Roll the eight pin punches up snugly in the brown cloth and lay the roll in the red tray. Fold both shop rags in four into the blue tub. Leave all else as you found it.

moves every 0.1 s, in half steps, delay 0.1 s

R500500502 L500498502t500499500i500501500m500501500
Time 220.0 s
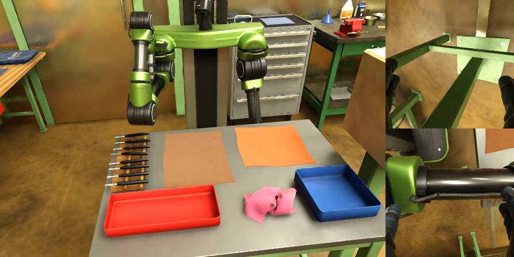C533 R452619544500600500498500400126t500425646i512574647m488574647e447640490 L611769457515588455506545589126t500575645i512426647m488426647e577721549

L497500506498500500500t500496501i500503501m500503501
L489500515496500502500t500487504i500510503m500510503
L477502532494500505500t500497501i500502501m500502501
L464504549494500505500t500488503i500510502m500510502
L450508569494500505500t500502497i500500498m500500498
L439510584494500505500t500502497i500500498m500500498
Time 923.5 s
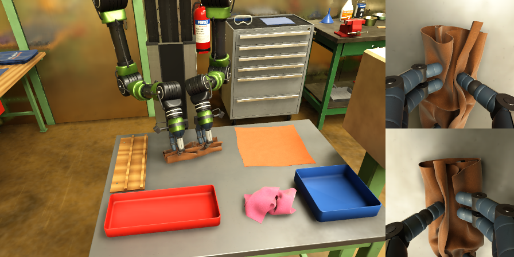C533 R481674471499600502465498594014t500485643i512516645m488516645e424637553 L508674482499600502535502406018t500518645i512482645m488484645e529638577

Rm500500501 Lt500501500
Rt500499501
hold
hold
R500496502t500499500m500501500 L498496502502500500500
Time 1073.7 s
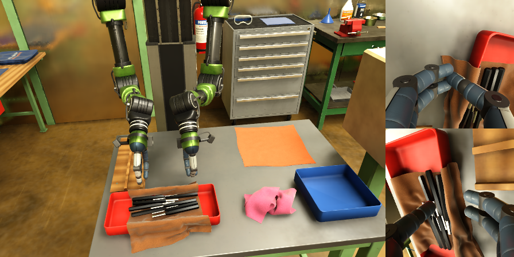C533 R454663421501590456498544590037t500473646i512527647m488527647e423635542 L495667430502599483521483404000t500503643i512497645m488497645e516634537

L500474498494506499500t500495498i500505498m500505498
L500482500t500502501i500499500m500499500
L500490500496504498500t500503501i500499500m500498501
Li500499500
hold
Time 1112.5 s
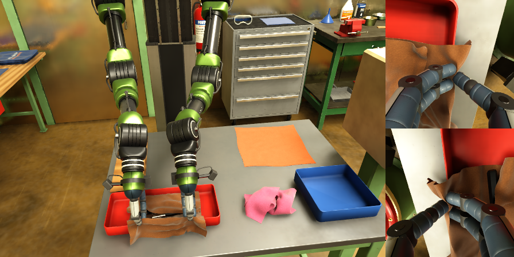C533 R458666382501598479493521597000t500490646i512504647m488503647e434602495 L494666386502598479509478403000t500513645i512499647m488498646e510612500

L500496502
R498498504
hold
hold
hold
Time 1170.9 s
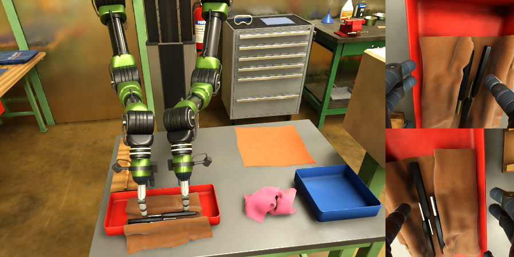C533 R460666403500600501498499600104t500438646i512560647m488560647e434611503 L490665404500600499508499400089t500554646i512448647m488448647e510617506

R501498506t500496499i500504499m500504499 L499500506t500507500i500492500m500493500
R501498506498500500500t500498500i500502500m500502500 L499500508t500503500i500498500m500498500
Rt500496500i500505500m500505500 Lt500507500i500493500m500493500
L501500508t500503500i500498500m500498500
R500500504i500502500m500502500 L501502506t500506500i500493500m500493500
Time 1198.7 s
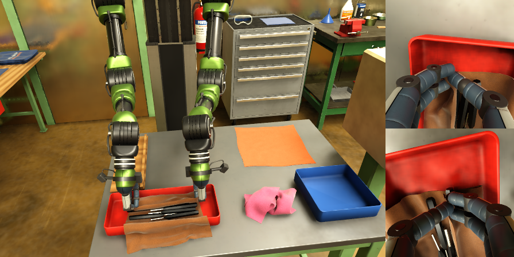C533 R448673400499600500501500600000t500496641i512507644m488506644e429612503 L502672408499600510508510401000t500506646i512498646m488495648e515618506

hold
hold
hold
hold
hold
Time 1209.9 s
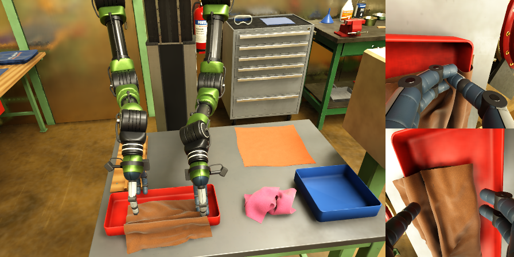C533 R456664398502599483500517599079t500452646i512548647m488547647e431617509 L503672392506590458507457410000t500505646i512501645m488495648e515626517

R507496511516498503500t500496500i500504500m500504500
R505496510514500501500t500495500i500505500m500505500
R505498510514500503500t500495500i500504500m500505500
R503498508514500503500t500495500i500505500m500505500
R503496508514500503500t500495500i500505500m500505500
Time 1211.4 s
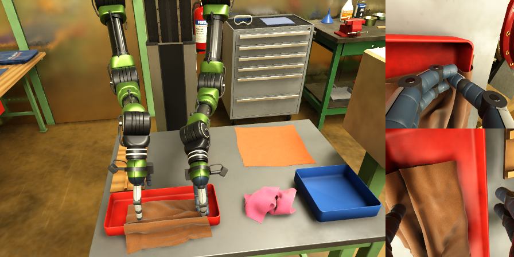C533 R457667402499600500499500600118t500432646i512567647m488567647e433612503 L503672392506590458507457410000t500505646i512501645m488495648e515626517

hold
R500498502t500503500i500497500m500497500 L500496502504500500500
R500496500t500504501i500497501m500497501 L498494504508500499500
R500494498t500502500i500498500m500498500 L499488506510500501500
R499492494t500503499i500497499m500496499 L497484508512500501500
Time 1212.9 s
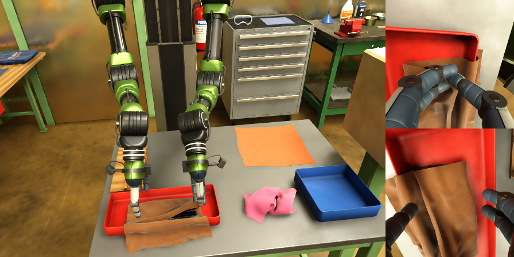C533 R457664398499600500499500600082t500450645i512549646m488549646e433608499 L501665397504597476508476403000t500505646i512501645m488495648e514623513

R497494492t500513499i500490500m500489500 L490484519512500503500
R497498494t500505500i500494500m500494500 L492484519512500501500
R497498494t500503500m500497500 L492486519512500501500
R497498494t500508500i500493500m500493500 L492484519514500501500
R497496494t500503500i500498500m500498500 L491486517514500503500
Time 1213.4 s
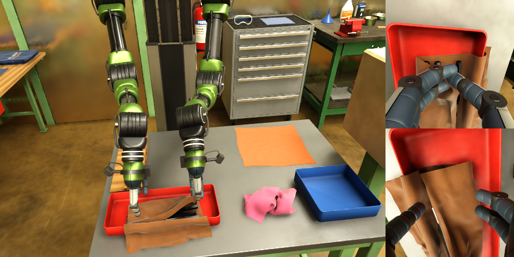C533 R456663396499600500499500600065t500459645i512541646m488541646e433606497 L500662400503599484508484402000t500505646i512501645m488495648e514622511

R497496492t500509499i500493500m500493500 L491486517512500503500
R497496492t500499500i500498500m500499500 L491488515512500501500
R497498494t500501500i500496500m500497500 L493488515512500501500
R497498494t500503500m500497500 L493490513512500501500
R497496494t500503500i500497500 L495492510512500503500
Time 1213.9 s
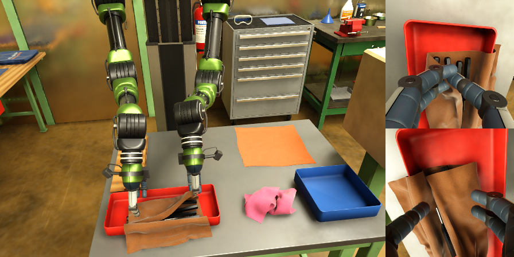C533 R456663394499600500499500600053t500465645i512535646m488535646e433603496 L498660403502600493508493401000t500505646i512501645m488495648e513620509

R499496494t500504500i500497500m500497500 L497494508512500503500
R500496496t500510498i500491499m500491499 L498494504512500501500
R500498496t500501500i500499500m500499500 L498496504510500501500
R498498498t500507499i500494499m500494499
R498498498t500499502i500498501m500498501
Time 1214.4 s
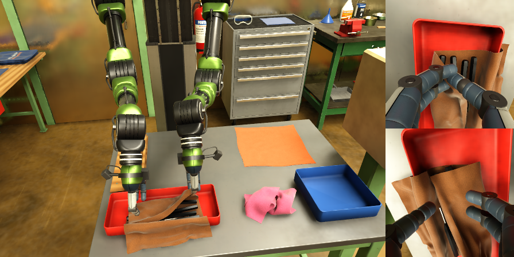C533 R456663392499600500499500600040t500472644i512529646m488529646e434601494 L497660404500600501508501400000t500505646i512501645m488495648e513618506

Rt500505499i500495499m500495499
Rt500498501i500499501m500499501
hold
Rt500500501i500499501m500499501
Rt500505499i500496499m500496499
R498498502t500501500i500498500m500498500
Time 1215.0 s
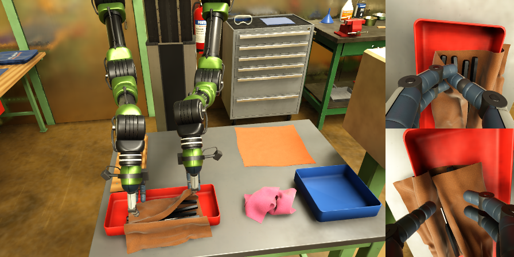C533 R456663392499600500499500600034t500474645i512526647m488525647e434601493 L497660404500600502508502400000t500505646i512501645m488495648e513617505

hold
hold
hold
Rt500497500i500503500m500503500 L500500500494500499500
R501498506t500496500i500504500m500504500 L502500498490500499500
R501498508t500494500i500506500m500506500 L504504496486500497500
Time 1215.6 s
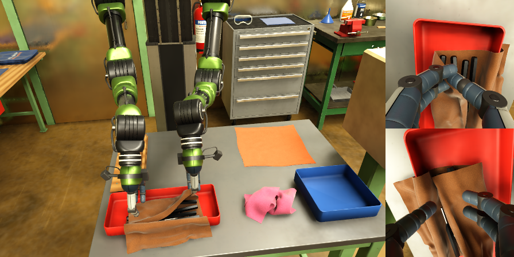C533 R456663392499600500499500600035t500473645i512525647m488525647e434600493 L497660404500600500508500400000t500505646i512501645m488495648e513617506

R501498510t500497500i500504500m500504500 L507508491486500497500
R501498512t500494500i500506500m500506500 L509514487486500497500
R501498514t500496500i500504500m500504500 L511514483486500499500
R501498516t500493500i500507500m500507500 L512516481484500499500
R501500516t500497500i500504500m500504500 L512518481484500499500
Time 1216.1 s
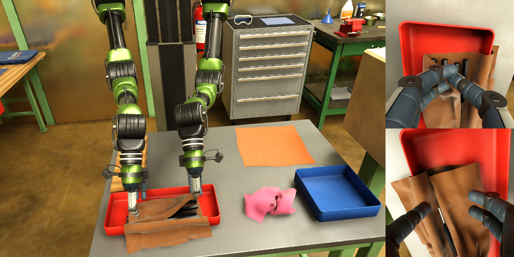C533 R456663393499600500499500600050t500466645i512533647m488533647e434602495 L499662401502600491508491401000t500505646i512501645m488495648e513619508

R501498516t500493500i500507500m500507500 L512520481484500497500
R501500516t500496500i500504500m500504500 L512520481484500497500
R501500516t500493500i500507500m500507500 L511518483484500497500
R501500516t500497500i500504500m500504500 L509516485486500497500
R501498514t500493500i500507500m500507500 L507516487486500499500
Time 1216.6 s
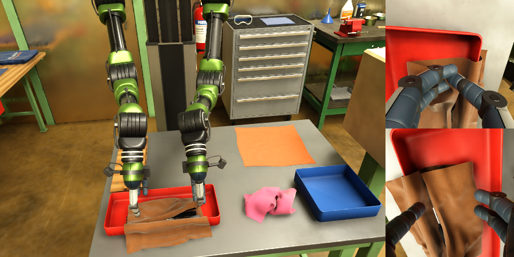C533 R456664396499600500499500600066t500458645i512541647m488541647e433605497 L501666397503598480508480402000t500505646i512501645m488495648e514621510

R501498514t500496500i500504500m500504500 L507514489484500497500
R501500514t500493500i500506500m500506500 L505516492484500497500
R501500514t500496500 L505516494484500497500
R501500512t500495500i500505499m500506499 L505516494484500497500
R501500510t500496500i500504499 L505516494484500499500
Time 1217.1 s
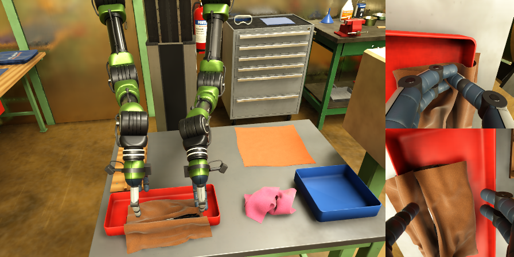C533 R457664398499600500499500600081t500450645i512548647m488548647e433608499 L503669394505595470508470405000t500505646i512501645m488495648e515623513

R501504512t500495500i500505500m500505500 L503516494486500499500
R501504512 L504514496486500497500
R501504512t500496500i500504500m500504500 L502510498486500497500
R501502512t500496500i500504500m500504500 L500504500486502497500
R503504512t500496500i500504500m500504500 L498502500488502499500
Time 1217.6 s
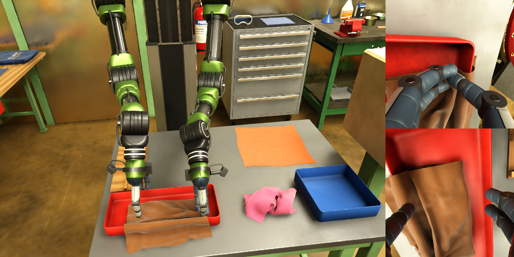C533 R457665400499600500499500600094t500444645i512555647m488555647e433609501 L504672392506592461507461408000t500505646i512501645m488495648e515625516

R503504512t500496500i500504500m500504500 L498500502
R503504510t500496500i500504500m500504500
R501504510t500496500i500504500m500504500
R501504508t500497500i500504500m500504500
R501504508t500496500i500504500m500504500
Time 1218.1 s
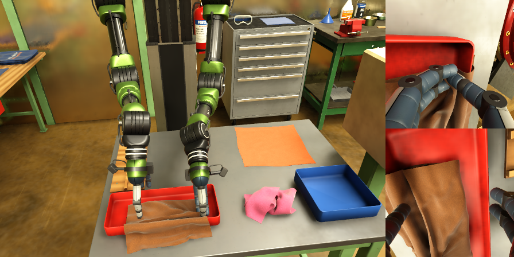C533 R458666401499600500499500600106t500438646i512561647m488561647e433611502 L503673392506590457507457410000t500505646i512501645m488495648e515626517

R501502508i500504500m500503500
Rt500496500i500504500m500504500
R501500506t500497500i500503500
hold
hold
hold
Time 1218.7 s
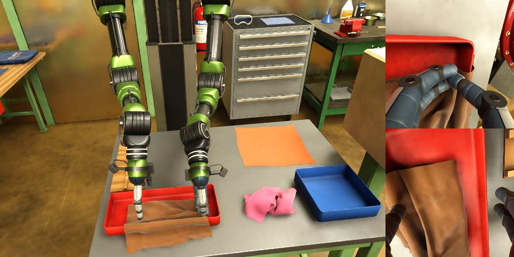C533 R458666402499600500499500600118t500432645i512567647m488567647e433612503 L503673392506590457507457410000t500505646i512501645m488495648e515626517

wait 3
L501498506t500479487i500512493m500519490
L501496510t500488493i500505497m500512494
L499494514t500506499i500489501m500495498
L499492514t500503500i500493501m500498499
L499490512t500512500i500487501m500489499
L499488510t500507501i500494501m500494500
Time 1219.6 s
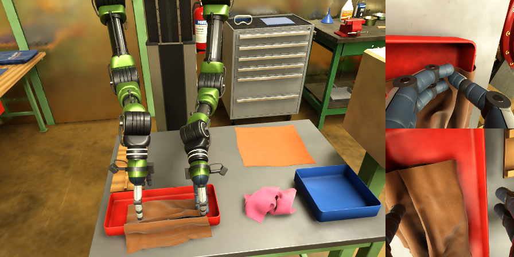C533 R458667402499600500499500600118t500432645i512567647m488567647e433612503 L503672394506590457507457410000t500507645i512495646m488493646e516627519

L499484508t500511500i500489500m500489500
L499480506t500504500i500495500m500496500
L499478506t500506500i500492500m500493500
L499480508502498500500m500496500
L499484508504498500500t500506500i500493500m500494500
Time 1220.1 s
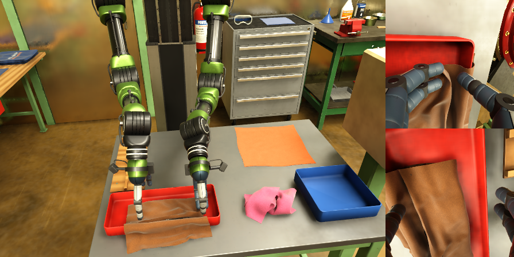C533 R458667402499600500499500600118t500432645i512567647m488567647e433612503 L503669395506590457507457410019t500519645i512483646m488482646e516627520

L499488508508500501500t500504500i500496500
L497490506510500501500t500505500i500495500m500495500
L497490506510500501500t500504500i500496500m500496500
L495490506510500501500t500505500i500495500m500495500
L493492509510500501500i500496500
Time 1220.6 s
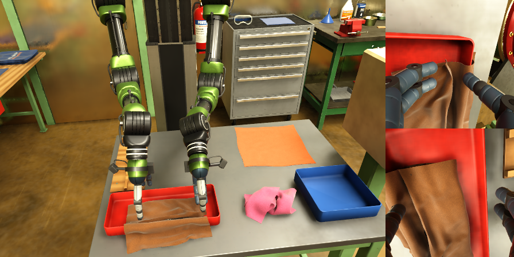C533 R458666402499600500499500600118t500432645i512567647m488567647e433612503 L503667396505592462507461408034t500526645i512475647m488475646e515627519

L491492509512500503500t500505500i500495500m500495500
L491492509512500503500i500496500
L491492509512500501500t500505500i500495500m500495500
L489492509510500501500i500496500m500496500
L487494511510500501500t500505500i500495500m500494500
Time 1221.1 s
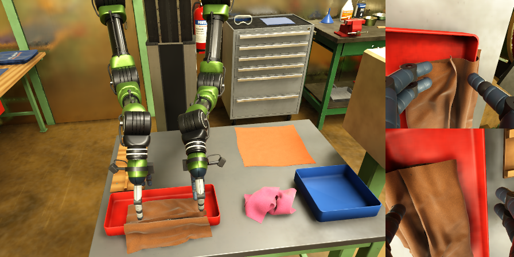C533 R458666402499600500499500600118t500432645i512567647m488567647e433612503 L501666397504595469508469405047t500533645i512469647m488469646e515625517

L487494511510500501500m500496500
L487494509512500501500t500505500i500494500m500495500
L487492509512500501500i500496500
L487492509512500503500t500505500i500494500m500495500
L487494509510500503500i500496500
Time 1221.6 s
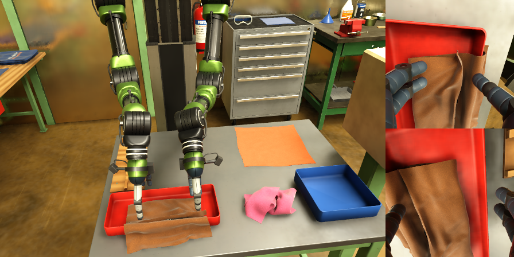C533 R458666402499600500499500600118t500432645i512567647m488567647e433612503 L499665399504597476508476403060t500539645i512462647m488462646e514624514

L487496509510500503500t500506500i500495500m500494500
L487496509510500501500t500504500m500496500
L487494509512500501500t500505500i500495500m500494500
L487494509512500501500m500496500
L487496509512500501500t500505500i500494500m500495500
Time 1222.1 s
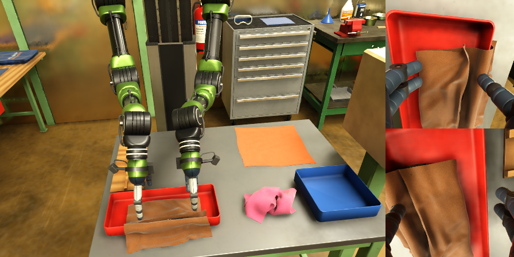C533 R458666402499600500499500600118t500432645i512567647m488567647e433612503 L496664401502599484508484402073t500546645i512456647m488455646e513622512

L487496511512500501500i500496500
L489496509510500501500t500505500i500495500m500495500
L489496509510500503500t500504500
L491496509510500503500t500506500i500495500m500494500
L491498509512500501500t500504500m500496500
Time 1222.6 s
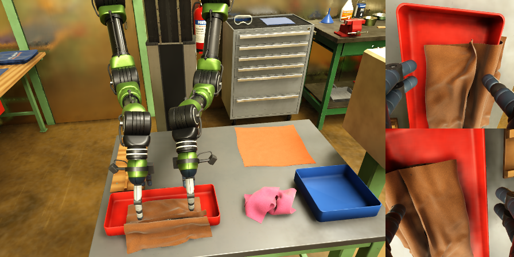C533 R458667402499600500499500600118t500432645i512567647m488567647e433612503 L494664402501600491508491401087t500552646i512449647m488449647e511620509

L493498509512500501500t500505500i500494500m500495500
L493498509510500501500t500504500m500496500
L495500508t500505500i500495500m500495500
L495502508504500502500t500504500i500496500m500496500
L495504508t500505500i500495500m500495500
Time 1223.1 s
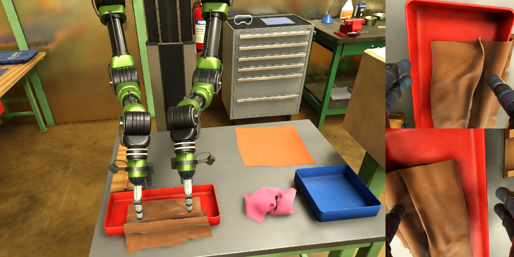C533 R458667402499600500499500600118t500432645i512567647m488567647e433612503 L492664404500600499508499400101t500560646i512442647m488442647e511618507

L495508508t500504500i500496500m500495500
L495510508t500504500i500496500m500495500
L497510508t500504500i500495500m500496500
L497508506t500504500m500496500
L499506506i500497500
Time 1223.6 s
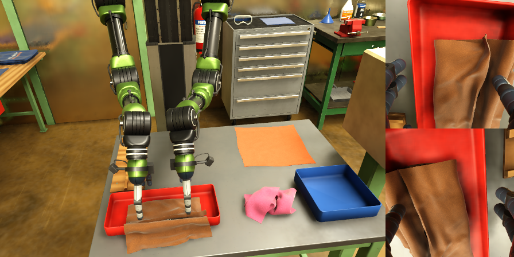C533 R458667402499600500499500600118t500432645i512567647m488567647e433612503 L491666405499600500508500400115t500566646i512435647m488434647e510618507

L498504504
hold
hold
hold
R500502504i500501500m500501500 L500500502
R500506504t500499500 L500504502
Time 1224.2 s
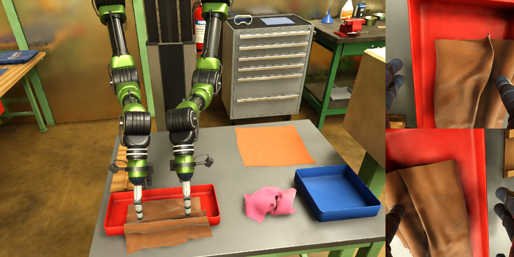C533 R458667402499600500499500600118t500432645i512567647m488567647e433612503 L491667406499600500508500400120t500569646i512432647m488432647e510618508

R500512504 L500510502
R500516504t500499500i500501500m500501500 L500516502
R498520504 L500520502502500500500
R498522504t500499500 L500522502
R498522504502500500500 L500520502
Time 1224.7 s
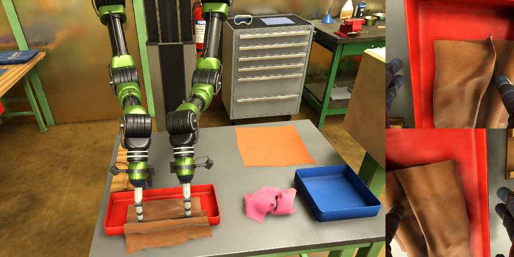C533 R458669403499600500499500600121t500431645i512569647m488569647e433612504 L491669405499600500508500400120t500569646i512432647m488432647e510618508

R498520502 L500516502
R500516502 L500512502
R500514502 L500508502
R500510502 L500506502
R500508502 L500506502
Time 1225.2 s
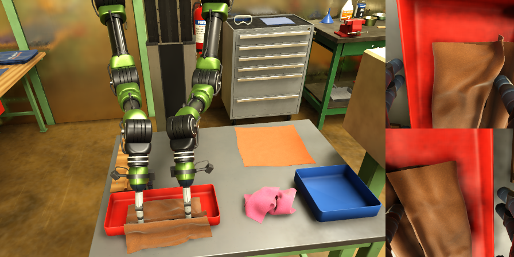C533 R458673403499600501499499600122t500430645i512569647m488569647e433611503 L491673405500600501508501400120t500569646i512432647m488432647e510618507

R500506502
L500502504
R498502504
L499500506
R499498506 L499498508
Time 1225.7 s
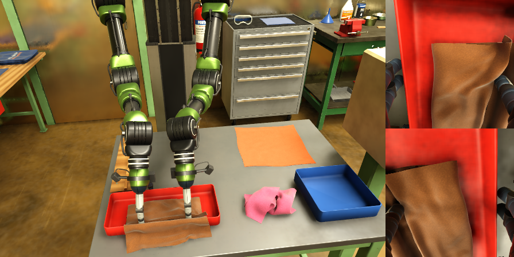C533 R458675403499600501499499600122t500430645i512569647m488569647e433611503 L491674405500600501508501400120t500569646i512432647m488432647e510618507

R499496506 L499498510
R499496508 L499496510
R499496508 L499496512
R499498510 L497496512
R499496508 L497496512
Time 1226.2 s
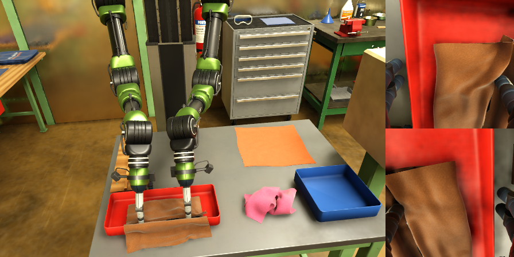C533 R458675403499600501499499600122t500429645i512569647m488569647e433612504 L491674407499600501508501400121t500569646i512432647m488432647e511619509

R499496508 L499496510
L499496508
R500494504t500501500 L501494506
R500492502 L500492502
L500490500
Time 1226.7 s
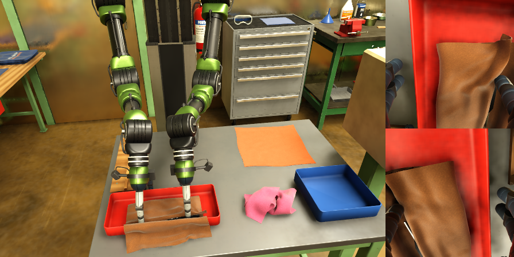C533 R458674404499600501499499600122t500429645i512569647m488569647e433613505 L491673408500600501508501400121t500569646i512432647m488432647e511620510

R500492500 L500490498
R500494498 L500492496
L501494494
R500496496 L501498492
R500498496 L503500490
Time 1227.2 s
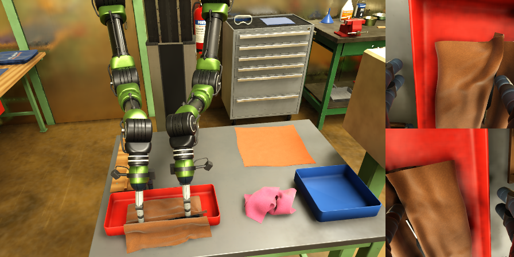C533 R458673404499600501499499600121t500430645i512569647m488569647e433612504 L491672408500600501508501400121t500569646i512432647m488432647e511620509

R502498496 L501500490
R502500498 L501500492
R500500500 L500502498
R500502500 L500504500502500500500
R500504502 L500504502
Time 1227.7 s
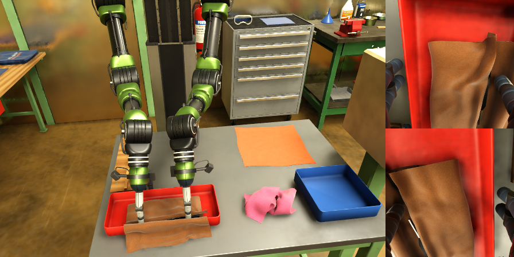C533 R458674403499600501499499600121t500430645i512569647m488569647e433611503 L491672405499600501508501400121t500569646i512432647m488432647e510618507

R500506502 L500506502
R500506502 L500508502
R498506502 L500508502
R498504502 L500506502
L500504502502500500500
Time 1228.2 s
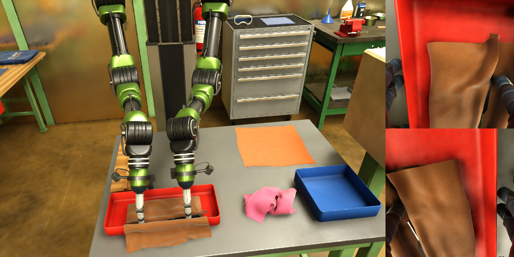C533 R458675403499600501499499600121t500430645i512569647m488569647e433611503 L491674405500600502508502400121t500569646i512432647m488432647e510618507

R500502504
hold
hold
hold
hold
